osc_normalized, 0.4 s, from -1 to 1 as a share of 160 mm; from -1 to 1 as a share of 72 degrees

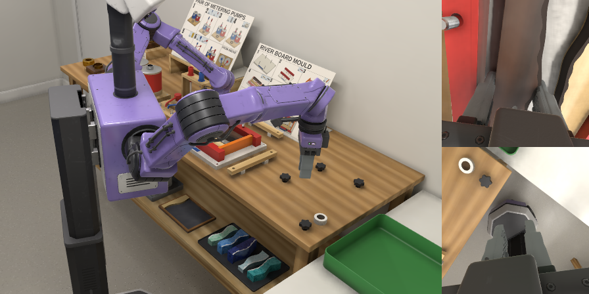R 456 -330 262, 0 0 -100, -39 -92 0, 26. L 449 320 43, 0 0 -100, -93 -36 0, 49. Base. Camera -120 -1261 958, 29 81 -51, 95 -32 4

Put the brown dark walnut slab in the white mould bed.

[0.000, 0.000, 0.000, 0.000, 0.000, 0.000, 0.44, -0.001, 0.002, -0.009, 0.000, 0.000, 0.000, 0.16, 0.000, 0.000, 0.000]
